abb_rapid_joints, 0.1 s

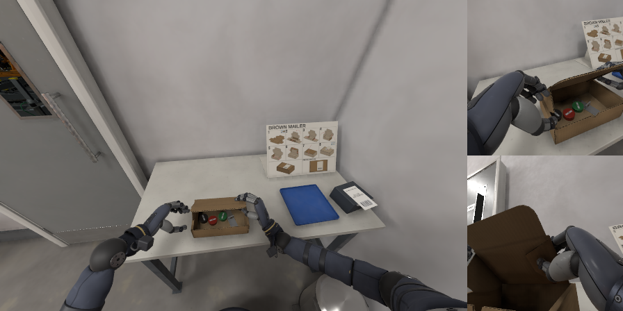R joints 15 38 -59 87 45 49 25, 494 -78 903, 53 84 -13, 51 -19 84, 0, tips 19 45 121, 20 61 126, 4 59 126, -13 58 123, -28 59 109. L joints -11 26 -7 129 43 -49 21, 441 124 927, 20 -61 -77, -95 9 -31, 39, tips 15 -19 124, 22 -74 125, 4 -74 125, -13 -75 122, -28 -77 109. Torso joints 734. Base. Camera 132 -11 1457, 77 -11 -64, -14 -99 0
T_ROB_R: MoveAbsJ [14.6,38.3,-59.2,87.5,45.4,49.2,25.1], vmax, fine, tool0;
T_ROB_R: g_MoveTo 0.4;
T_ROB_R: Set_thumb [19.3,44.5,121.3];
T_ROB_R: Set_index [20.3,60.9,125.6];
T_ROB_R: Set_middle [4.4,59.0,126.4];
T_ROB_R: Set_ring [-13.3,58.1,122.5];
T_ROB_R: Set_little [-27.7,58.9,108.8];
T_ROB_L: MoveAbsJ [-10.9,26.2,-6.9,128.7,42.7,-48.6,21.1], vmax, fine, tool0;
T_ROB_L: g_MoveTo 39.5;
T_ROB_L: Set_thumb [14.7,-19.4,124.3];
T_ROB_L: Set_index [21.6,-73.6,124.8];
T_ROB_L: Set_middle [3.7,-74.2,125.1];
T_ROB_L: Set_ring [-12.6,-74.8,121.8];
T_ROB_L: Set_little [-27.6,-76.9,109.0];
Set_torso [734.3];
Set_base [0.0,0.0,0.0];

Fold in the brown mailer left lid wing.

T_ROB_R: MoveAbsJ [15.0,37.6,-60.0,84.7,44.2,51.1,26.2], vmax, fine, tool0;
T_ROB_R: g_MoveTo 0.5;
T_ROB_R: Set_thumb [18.6,65.7,110.4];
T_ROB_R: Set_index [19.9,44.4,119.3];
T_ROB_R: Set_middle [3.9,47.6,121.2];
T_ROB_R: Set_ring [-11.7,50.8,119.7];
T_ROB_R: Set_little [-27.2,57.7,108.5];
T_ROB_L: MoveAbsJ [-5.9,26.1,-7.9,135.3,36.1,-57.9,23.5], vmax, fine, tool0;
T_ROB_L: g_MoveTo 40.4;
T_ROB_L: Set_thumb [14.7,-18.9,124.7];
T_ROB_L: Set_index [21.4,-74.4,125.3];
T_ROB_L: Set_middle [3.7,-74.7,125.1];
T_ROB_L: Set_ring [-12.6,-74.9,121.7];
T_ROB_L: Set_little [-27.7,-77.1,109.0];
Set_torso [733.5];
Set_base [0.1,0.0,0.0];
